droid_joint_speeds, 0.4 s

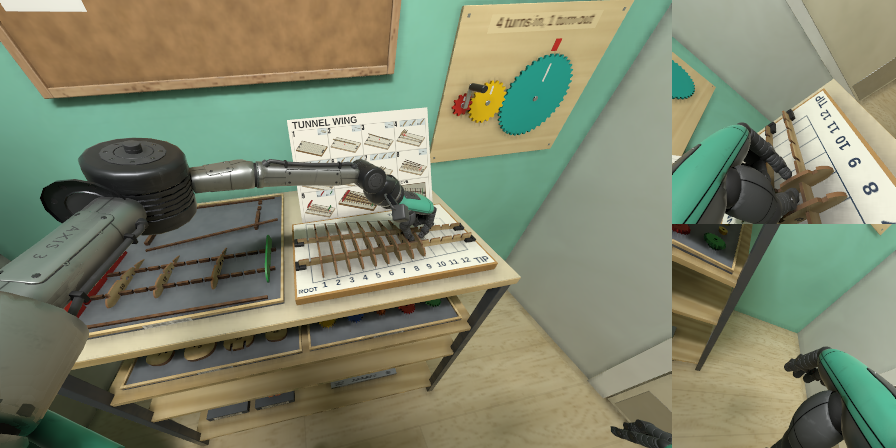R joints 83 111 -124 123 -164 17 -117, 301 -433 711, 0 0 -100, 100 0 0, 96, tips 15 -12 123, 21 106 124, 4 106 125, -13 107 122, -28 104 102. L joints 104 25 -106 81 104 -32 -11, 598 -44 904, 9 -13 -99, -50 85 -16, 4, tips 15 -34 124, 15 -60 126, 7 -44 68, -10 -41 61, -22 -40 55. Torso joints 218. Base. Head 15 30. Camera 155 24 1279, 74 23 -63, 26 -96 -4

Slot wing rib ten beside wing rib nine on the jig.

[0.02, -0.01, -0.03, -0.01, -0.02, 0.00, 0.01, 0.00, 0.000, 0.000, 0.000, 0.000, 0.000, 0.000, 0.000, 0.000, 0.000, 0.000, 0.000, 0.000, 0.000, 0.000, 0.000, 0.19, 0.16, 0.06, 0.17, 0.08, -0.16, 0.04, 0.96, 0.000, -0.003, 0.000, 0.000, 0.000, 0.000, 0.000, -0.001, 0.005, 0.000, 0.000, 0.005, 0.001, 0.003, 0.004, 0.003, 0.000, 0.000, 0.000, 0.00, 0.00]
